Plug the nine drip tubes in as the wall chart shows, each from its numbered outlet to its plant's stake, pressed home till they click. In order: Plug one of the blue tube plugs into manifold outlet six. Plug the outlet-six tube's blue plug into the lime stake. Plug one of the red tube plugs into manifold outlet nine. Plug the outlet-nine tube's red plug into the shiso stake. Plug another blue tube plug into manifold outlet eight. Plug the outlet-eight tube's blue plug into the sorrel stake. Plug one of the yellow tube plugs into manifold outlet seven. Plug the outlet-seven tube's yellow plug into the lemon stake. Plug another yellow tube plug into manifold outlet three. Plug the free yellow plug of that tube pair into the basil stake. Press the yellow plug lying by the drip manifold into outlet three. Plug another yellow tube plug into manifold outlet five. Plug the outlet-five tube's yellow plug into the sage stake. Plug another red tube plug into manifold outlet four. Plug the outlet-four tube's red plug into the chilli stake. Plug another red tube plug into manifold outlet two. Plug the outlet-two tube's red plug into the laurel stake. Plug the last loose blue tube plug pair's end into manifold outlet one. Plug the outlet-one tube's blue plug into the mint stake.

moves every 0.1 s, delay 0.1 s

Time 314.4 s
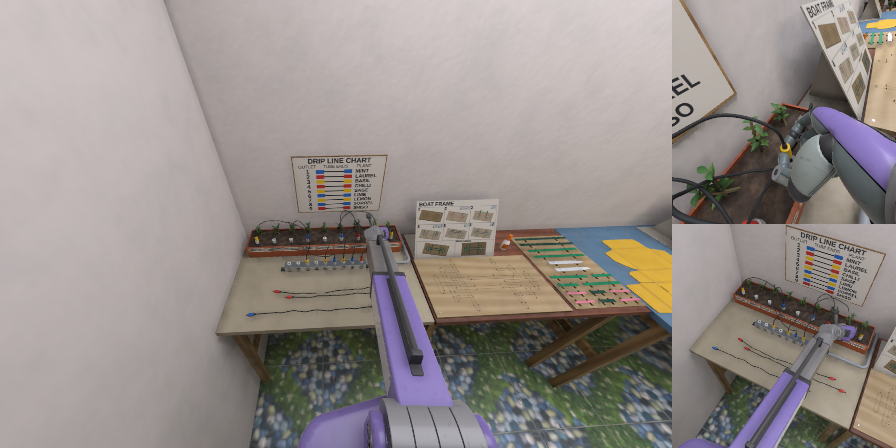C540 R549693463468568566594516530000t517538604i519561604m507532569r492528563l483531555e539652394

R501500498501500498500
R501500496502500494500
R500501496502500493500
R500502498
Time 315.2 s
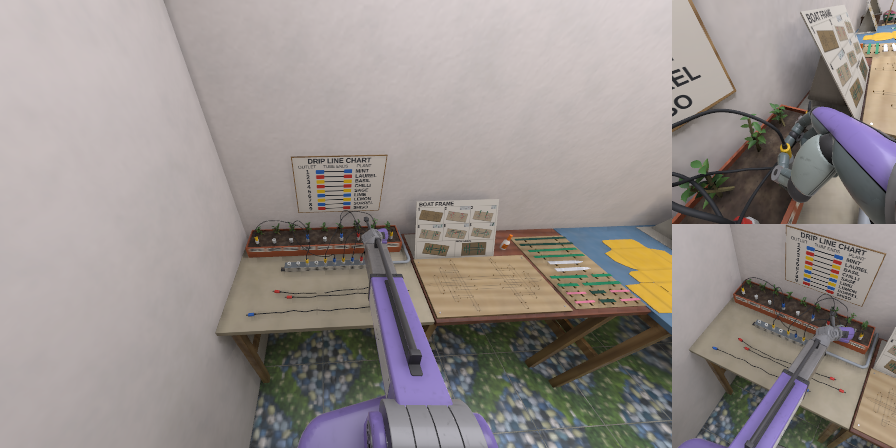C540 R550695462472569567595509530000t518537604i519560604m507532570r492529564l483531556e537655393

Rt502516490i503485490
Rt502518489i503483489
Rt503520486i504482487
Rt503523484i505480485
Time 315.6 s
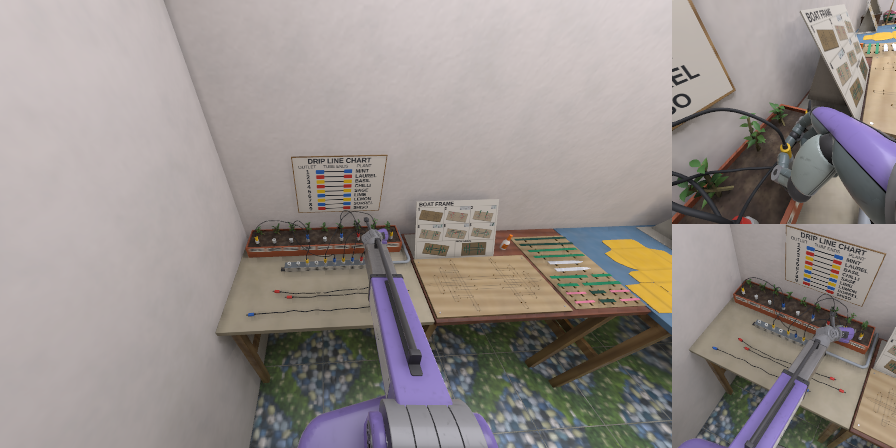C540 R550696462472569567595509530000t518537604i519560604m507532570r492529564l483531556e537655393

hold
R500503500
R500506501
R500508501
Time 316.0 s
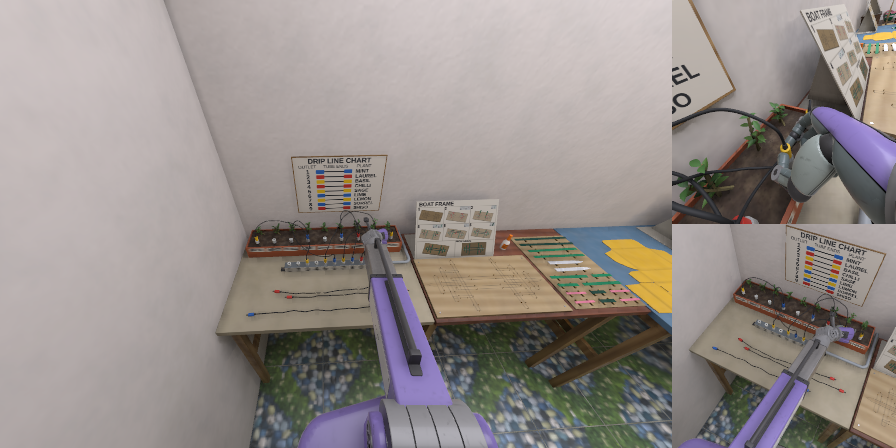C540 R549696462472569567595509530000t518538604i519560603m507532570r492529564l483531556e537655393

R501509501
R501510500
R500510501
R500508501
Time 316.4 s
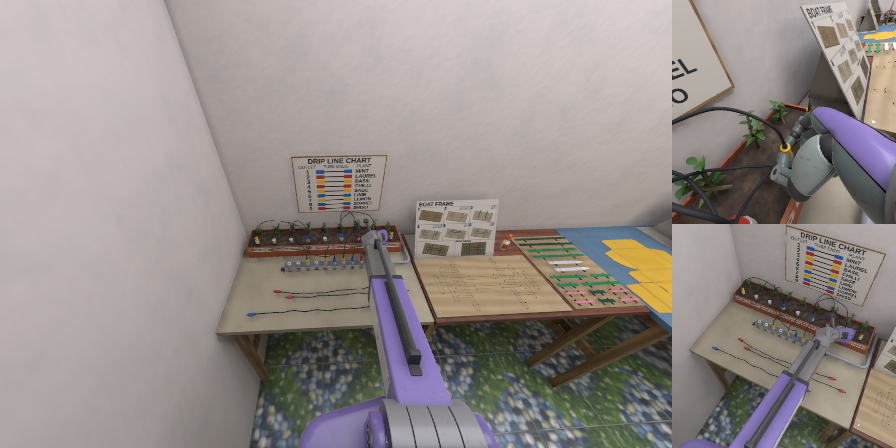C540 R549697465472569567595508531000t518537603i519559603m507532570r492529564l483531556e537656396

hold
hold
R500502500
R500499500l500500501
Rt501516490i503487492m500500503r499500503l500500504
